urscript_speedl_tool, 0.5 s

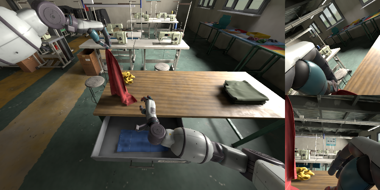R -1 529 439, -40 58 71, 31 -65 70, 28, tips 22 34 153, 30 81 154, 6 84 154. L -212 194 608, 26 91 32, -58 41 -70, 0, tips 23 -56 152, 27 -69 154, 9 -57 154. Base. Head 0 45. Camera 1471, 0 71 71, 100 0 0

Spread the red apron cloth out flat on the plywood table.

speedl(in_tool([0.060, 0.016, 0.069, -0.21, 0.13, 0.61]), a=5) # right
rq_move(189) # right
set_thumb([0.000, -0.016, 0.002]) # right
set_index([0.000, 0.010, 0.003]) # right
set_middle([0.000, 0.002, 0.002]) # right
speedl(in_tool([0.000, 0.000, 0.000, 0.00, 0.00, 0.00]), a=5) # left
rq_move(255) # left
set_thumb([0.000, 0.000, 0.000]) # left
set_index([0.000, 0.000, 0.000]) # left
set_middle([0.000, 0.000, 0.000]) # left
set_base([0.000, 0.000, 0.000])
set_head([0.00, 0.00])
